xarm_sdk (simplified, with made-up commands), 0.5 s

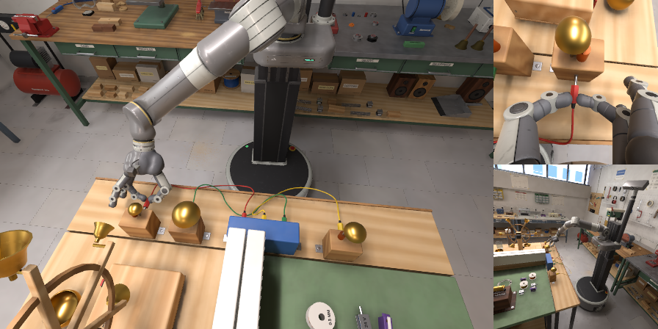R 643 -421 64, 54 -7 -84, -2 -100 7, 6, tips 0 -18 159, 30 94 177, 0 11 160, -30 93 176. Base. Camera 999 -61 760, -60 -6 -80, -8 100 -1
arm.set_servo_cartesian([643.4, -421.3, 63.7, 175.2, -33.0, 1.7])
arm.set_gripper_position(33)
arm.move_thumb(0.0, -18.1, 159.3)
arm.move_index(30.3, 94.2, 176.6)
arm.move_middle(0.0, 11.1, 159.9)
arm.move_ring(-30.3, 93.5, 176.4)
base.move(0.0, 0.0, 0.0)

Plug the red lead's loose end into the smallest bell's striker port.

arm.set_servo_cartesian([643.3, -421.6, 54.7, 175.3, -33.0, 1.6])
arm.set_gripper_position(42)
arm.move_thumb(0.0, -19.5, 159.3)
arm.move_index(30.3, 94.1, 176.7)
arm.move_middle(0.0, 12.6, 159.9)
arm.move_ring(-30.3, 94.1, 176.0)
base.move(0.1, 0.0, 0.0)
